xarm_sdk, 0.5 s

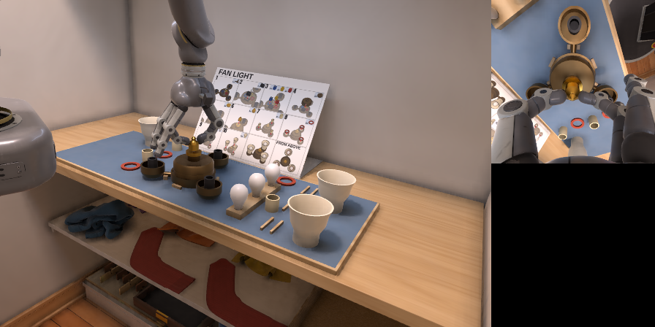R 526 157 120, 0 0 -100, -98 18 0, 19, tips 0 -23 158, 30 99 175, 0 19 160, -30 95 176. Base. Camera 77 -646 440, 57 73 -38, 80 -60 6
arm.set_servo_cartesian([525.5, 157.4, 119.9, 180.0, -0.1, -100.1])
arm.set_gripper_position(108)
arm.move_thumb(0.0, -23.5, 158.3)
arm.move_index(30.3, 99.1, 175.1)
arm.move_middle(0.0, 19.1, 160.5)
arm.move_ring(-30.3, 94.8, 176.0)
base.move(0.0, 0.0, 0.0)

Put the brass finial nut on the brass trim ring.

arm.set_servo_cartesian([529.2, 158.3, 119.7, 180.0, -0.1, -160.2])
arm.set_gripper_position(26)
arm.move_thumb(0.0, -14.3, 153.7)
arm.move_index(30.3, 98.9, 175.2)
arm.move_middle(0.0, 4.1, 152.7)
arm.move_ring(-30.3, 94.6, 176.1)
